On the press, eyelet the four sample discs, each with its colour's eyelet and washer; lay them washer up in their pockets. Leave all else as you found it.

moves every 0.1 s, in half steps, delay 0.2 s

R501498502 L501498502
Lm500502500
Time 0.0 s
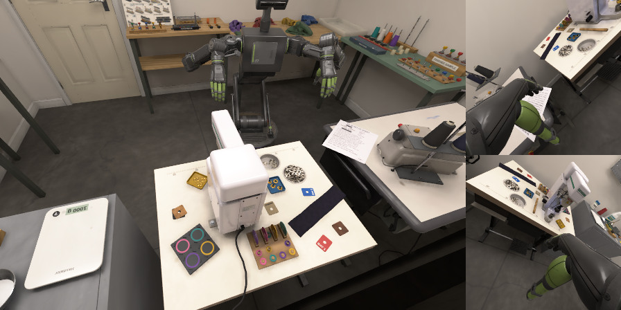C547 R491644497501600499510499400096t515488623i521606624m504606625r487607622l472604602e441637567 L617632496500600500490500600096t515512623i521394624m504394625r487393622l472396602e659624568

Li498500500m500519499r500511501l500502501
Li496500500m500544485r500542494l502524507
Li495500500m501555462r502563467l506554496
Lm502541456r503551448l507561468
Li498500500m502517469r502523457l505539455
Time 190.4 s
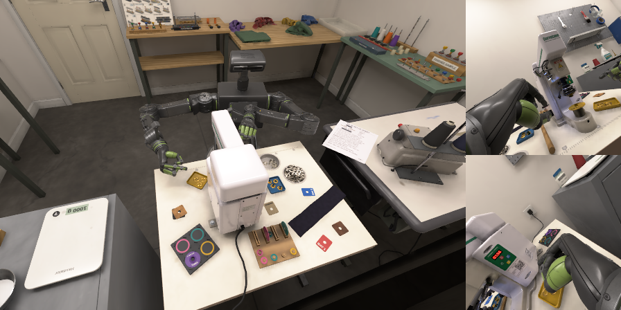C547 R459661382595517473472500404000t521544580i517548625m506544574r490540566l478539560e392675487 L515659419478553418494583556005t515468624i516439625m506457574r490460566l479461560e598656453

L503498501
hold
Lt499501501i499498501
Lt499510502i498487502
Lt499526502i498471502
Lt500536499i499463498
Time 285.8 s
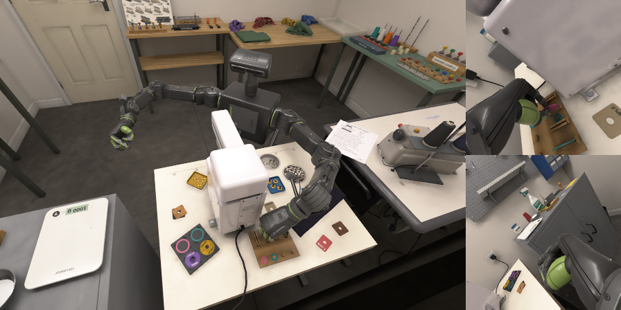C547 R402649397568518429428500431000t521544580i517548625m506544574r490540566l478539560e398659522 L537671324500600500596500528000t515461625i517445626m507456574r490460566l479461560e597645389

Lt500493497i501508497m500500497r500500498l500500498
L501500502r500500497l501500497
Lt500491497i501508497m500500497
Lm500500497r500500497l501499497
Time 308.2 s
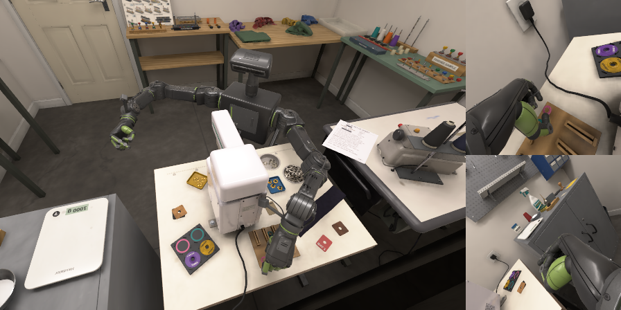C547 R402648397568518429428500431000t521544580i517548625m506544574r490540566l478539560e399659522 L534680303483598504532502595017t517475607i517431608m507456574r490460566l478461560e589656385

hold
hold
Lt501495500i501505500
hold
Li500505500
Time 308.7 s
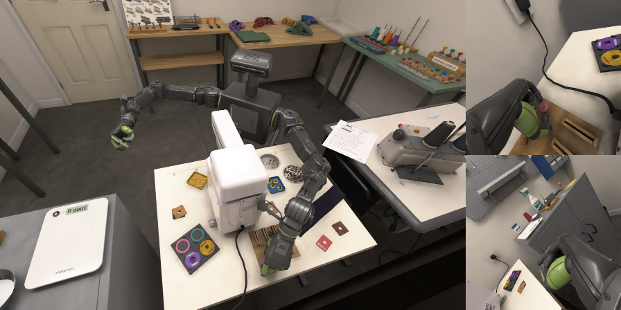C547 R402648397568518429428500431000t521544580i517548625m506544574r490540566l478539560e399659522 L535684303483598504532502595017t517475607i517431608m507456574r490460566l478461560e590659385

L501498502i500505500
Lt500499500i500505500
Lt500498500i501503500
Lt499501499i500501499m500500499r500500499l501500499
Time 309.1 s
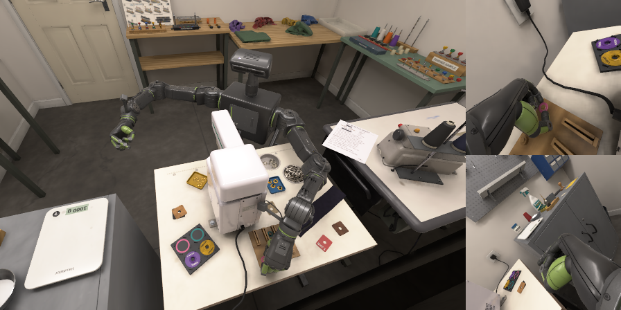C547 R402648397568518429428500431000t521544580i517548625m506544574r490540566l478539560e399659522 L535684303483598504532502595009t518471607i518437608m507456574r490460566l478461560e590659385

Lt500501499m500500498r500500498l501500498
Lm500500497r500500497l500500497
Lt500498500i500502500
Lr500499498
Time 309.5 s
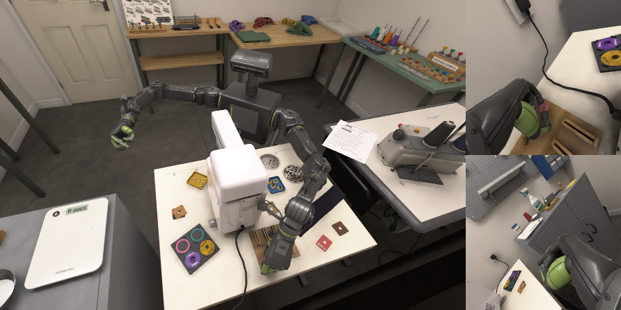C547 R402648397568518429428500431000t521544580i517548625m506544574r490540566l478539560e399659522 L535684303483598504532502595009t517471606i518438608m507456573r490460565l479461559e590659385

Lm500500499
hold
L501496502
L501480502
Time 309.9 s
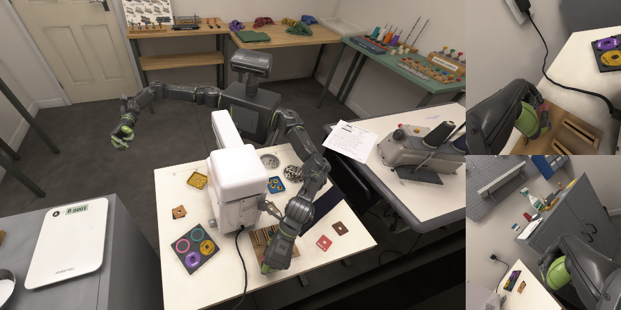C547 R402648397568518429428500431000t521544580i517548625m506544574r490540566l478539560e399659522 L535684303483598504532502595008t517470607i518439608m507456571r490459563l478461557e590659385

L500460500
L500442500
L503436505501500502500
L514436519507498507500
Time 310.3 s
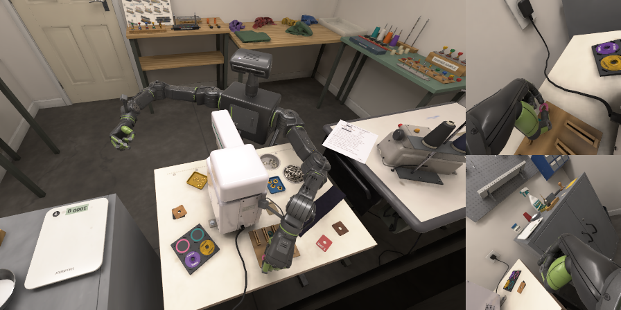C547 R402648397568518429428500431000t521544580i517548625m506544574r490540566l478539560e399659522 L534679303483598504532502595007t517470607i518439608m507456570r490459562l478461557e589657385

L524440535512498516500
L534446547517500523500
L538450554521500527500
L539450558524500527500e552498515
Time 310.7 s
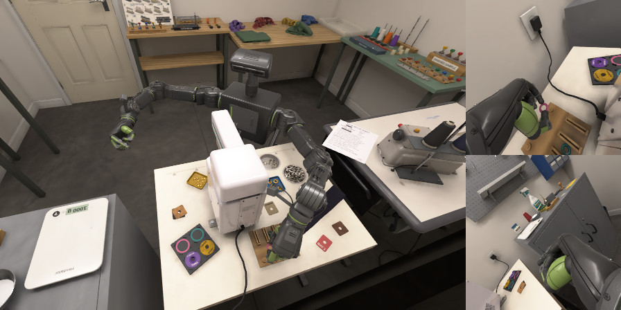C547 R402648397568517429428500431000t521544580i517548625m506544574r490540566l478539560e399659522 L537666308475596510531499595007t517470607i518439608m507456570r490459562l478461557e590651386

L536450562524500527500e554500518
L535450568522498528500e559502520
L533450576521496527500e561510523
L527452585521494522500e557512523
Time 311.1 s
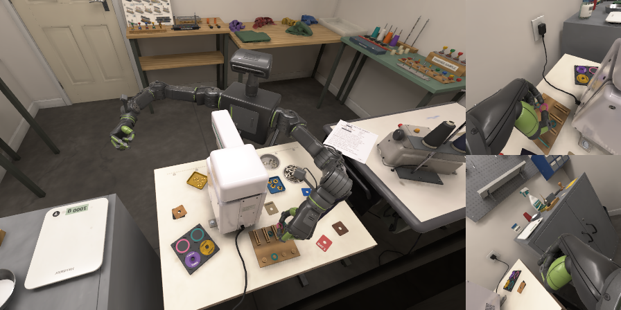C547 R402648397568518429428500431000t521544580i517548625m506544574r490540566l478539560e399659522 L544655322455586524532490594007t517470607i518439608m507456570r490459562l478461557e602651389

L518456593519494516500e555510527
L505462598515492509500e550504528
L495468602510490505500e545498526
L485474601506488499500e536498524
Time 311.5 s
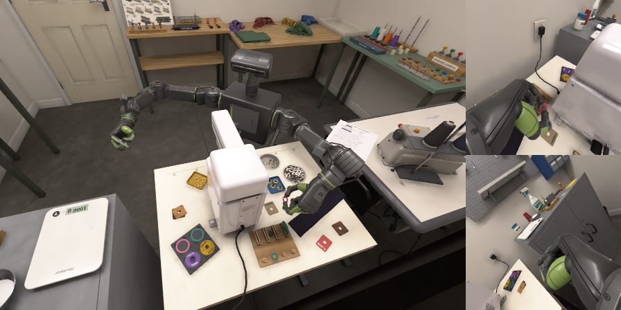C547 R403648397568518429428500431000t521544580i517548625m506544574r490540566l478539560e399659522 L548644341442574533530482594007t517470607i518439608m507456570r490459562l478461557e615654395

L479478603505488492500e522490517
L476480602504486491500
L475480603503486489500
L475480600503486489500
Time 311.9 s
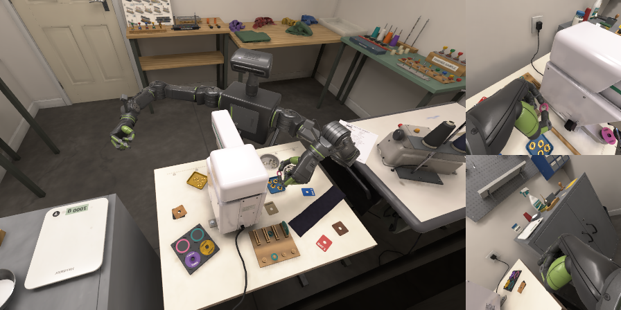C547 R403648397568518429428500431000t521544580i517548625m506544574r490540566l478539560e399659522 L544639363440574530520477595007t517470607i518439608m507456570r490459562l478461557e623653400

L474480601503488489500
L474482599501488490500
L474482599501486490500e472444496
L477482595503486489500e479428508
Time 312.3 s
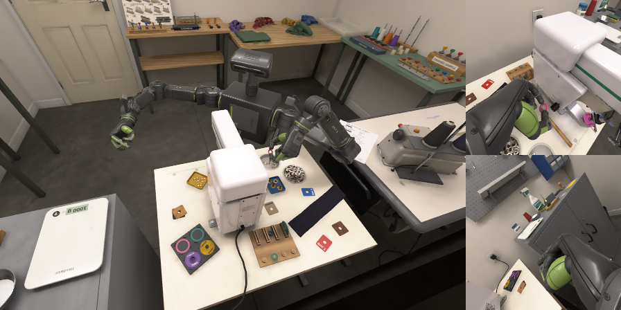C547 R403648397568518429428500431000t521544580i517548625m506544574r490540566l478539560e399659522 L539635384443579525508475596007t517470607i518439608m507456570r490459562l478461557e621647400

L481482587503488489500e483422518
L485486563502492492500e489436521
L490492541501496494500e494458518
L496496519e498480508
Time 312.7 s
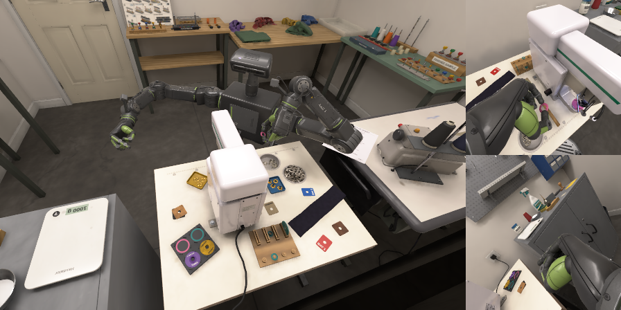C547 R402648397568517429428500431000t521544580i517548625m506544574r490540566l478539560e399659522 L533632404447583520497474597007t517470607i518439608m507456570r490459562l478461557e616633401

hold
L502500499501500502500
L502500499
hold
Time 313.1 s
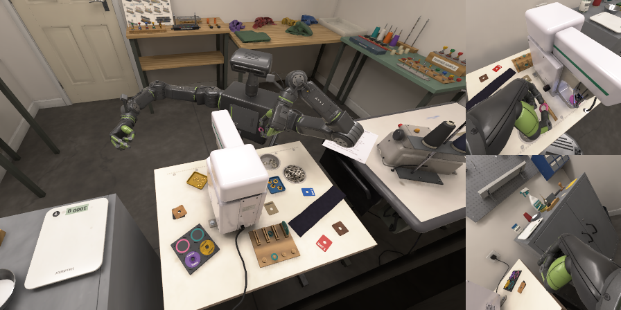C547 R403648397568517429428500431000t521544580i517548625m506544574r490540566l478539560e399659522 L532631408448583520495474596007t517470607i518439608m507456570r490459562l478461557e616627403

hold
hold
hold
L500500500
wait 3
B498499503
B494497513
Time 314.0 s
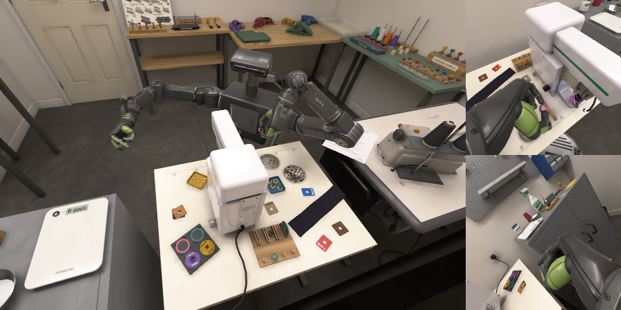C547 R402648397568517429428500431000t521544580i517548625m506544574r490540566l478539560e399659522 L532631408448583520495474596007t517470607i518439608m507456570r490459562l478461557e616628403

B489493527
B483490541
B478487553
B475484562
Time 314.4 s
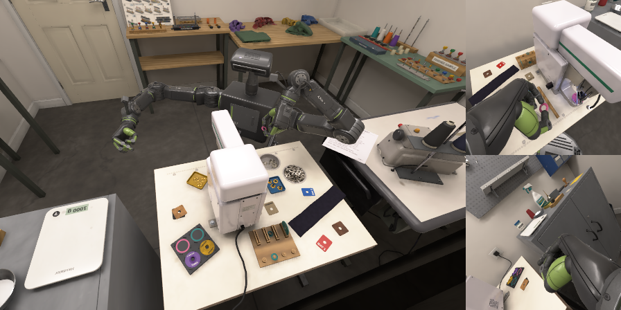C547 R408648394572518433432500427000t521544580i517548625m506544574r490540566l478539560e397659519 L537631411447583517490473596007t517470607i518439608m507456570r490459562l478461557e619628409

B472482568
B471481572
L500498500 B470481573
B471481572
